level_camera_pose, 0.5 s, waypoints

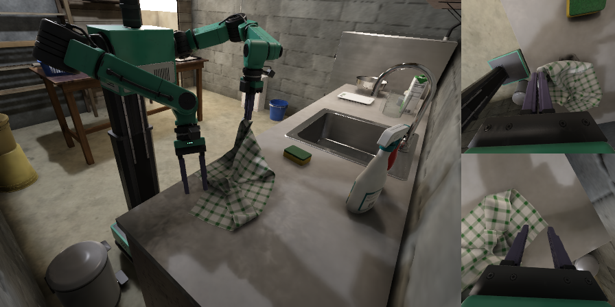R -74 428 496, 17 89 -42, -95 4 -30, 40. L 84 338 810, -1 100 -1, 60 0 -80, 2. Camera 1411, 3 53 85, 100 -5 0
R482607374517589458405504470040 L521584452499600499560500420002

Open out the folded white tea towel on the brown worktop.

R478612371517586453406500466040 L521584452499600499559500420005
